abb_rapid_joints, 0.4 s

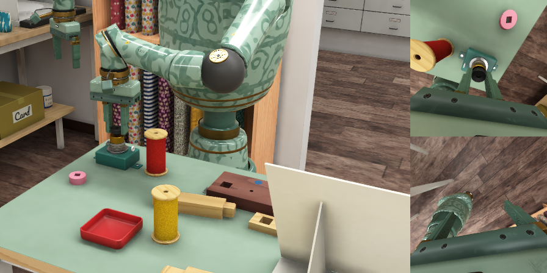R joints -23 108 -5 132 -119 63 -147, 295 -383 939, 0 0 -100, 0 -100 0, 110. L joints 61 25 -77 106 98 -117 150, 395 72 892, 0 0 -100, 57 -82 0, 29. Torso joints 373. Base. Camera 1044 1182 1432, -59 -70 -40, -77 63 3
T_ROB_R: MoveAbsJ [-23.5,108.2,-4.6,131.9,-118.6,63.1,-147.4], vmax, fine, tool0;
T_ROB_R: g_MoveTo 110.0;
T_ROB_L: MoveAbsJ [60.7,24.6,-77.5,105.5,98.2,-116.9,149.8], vmax, fine, tool0;
T_ROB_L: g_MoveTo 29.1;
Set_torso [373.2];
Set_base [0.0,0.0,0.0];

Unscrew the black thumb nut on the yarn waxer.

T_ROB_R: MoveAbsJ [-22.9,108.2,-5.0,132.0,-118.4,63.1,-147.5], vmax, fine, tool0;
T_ROB_L: MoveAbsJ [61.0,24.6,-77.7,105.7,98.5,-117.0,161.5], vmax, fine, tool0;
T_ROB_L: g_MoveTo 40.1;
Set_torso [372.2];
Set_base [0.1,-0.1,0.0];
